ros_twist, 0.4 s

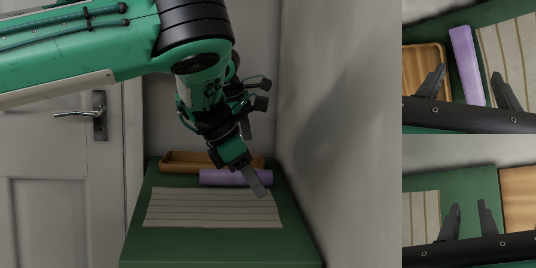R 698 -37 983, 53 -12 -84, -26 -97 -3, 26. L 808 294 981, 28 5 -96, -67 -71 -23, 68. Base. Camera 265 -937 1332, 32 92 -24, 94 -33 1

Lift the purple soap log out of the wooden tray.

right_twist: {linear: {x: 0.025, y: -0.066, z: -0.008}, angular: {x: 0.15, y: 0.68, z: -0.18}}
right_gripper: {position: 0.026}
left_twist: {linear: {x: -0.019, y: 0.076, z: -0.010}, angular: {x: -0.22, y: 0.58, z: 0.94}}
left_gripper: {position: 0.068}
cmd_vel: {linear: {x: 0.000, y: 0.000}, angular: {z: 0.000}}
